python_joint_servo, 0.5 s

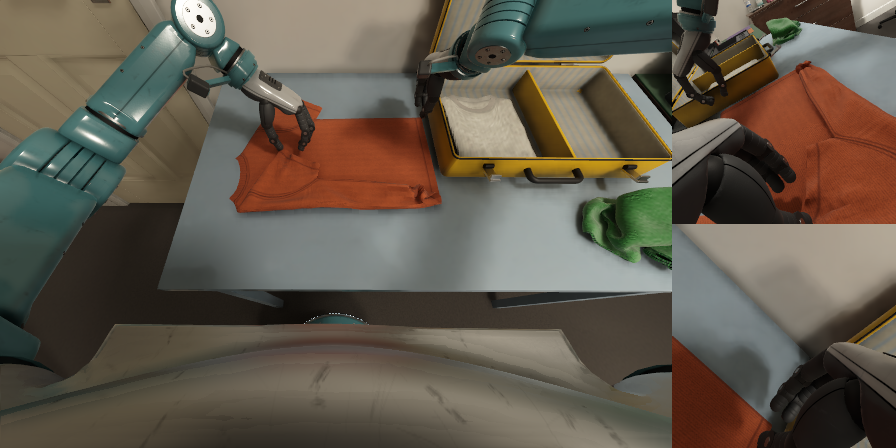R joints 126 36 -124 97 66 -49 72, 644 -189 56, 0 0 -100, 100 4 0, 20, tips 15 29 124, 21 64 125, 4 64 125. L joints 78 28 -53 78 94 -87 -38, 550 104 36, -24 -2 -97, -10 99 1, 31, tips 15 -24 125, 21 -70 126, 4 -71 125. Torso joints 161. Base. Head 1 66. Camera 195 1 409, 41 0 -91, 1 -100 0
right.servo_j([2.198, 0.635, -2.158, 1.700, 1.159, -0.857, 1.257])
right.gripper.move(0.020)
right.move_thumb(0.015, 0.029, 0.124)
right.move_index(0.021, 0.064, 0.125)
right.move_middle(0.004, 0.064, 0.125)
left.servo_j([1.358, 0.483, -0.922, 1.357, 1.646, -1.515, -0.662])
left.gripper.move(0.031)
left.move_thumb(0.015, -0.024, 0.125)
left.move_index(0.021, -0.070, 0.126)
left.move_middle(0.004, -0.071, 0.125)
torso.move(0.161)
base.move(0.000, 0.000, 0.000)
head.move(0.011, 1.151)

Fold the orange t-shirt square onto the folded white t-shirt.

right.servo_j([2.173, 0.623, -2.158, 1.683, 1.139, -0.846, 1.269])
right.move_thumb(0.016, 0.029, 0.124)
right.move_middle(0.004, 0.065, 0.125)
left.servo_j([1.415, 0.500, -0.952, 1.354, 1.516, -1.386, -0.480])
left.gripper.move(0.021)
left.move_thumb(0.015, -0.032, 0.124)
left.move_index(0.021, -0.064, 0.125)
left.move_middle(0.004, -0.067, 0.125)
